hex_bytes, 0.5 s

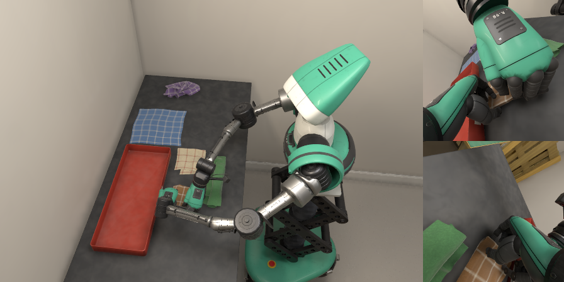R -86 1356 859, -32 92 21, -12 17 -98, 10, tips 15 29 125, 15 64 125, 7 44 74, -10 40 66, -21 39 60. L -170 1355 874, -7 99 15, -12 14 -98, 11, tips 15 -28 124, 16 -65 126, 7 -43 74, -10 -40 65, -22 -40 59. Base. Camera 2229, 0 74 68, 100 0 0

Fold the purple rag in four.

7F089D7D2692806877CE47FF7A78008008598008008008008008008008008008007FA8A67CB6787FB820CC37FD8448057FB7BE80580080080080080080080180C817800800800
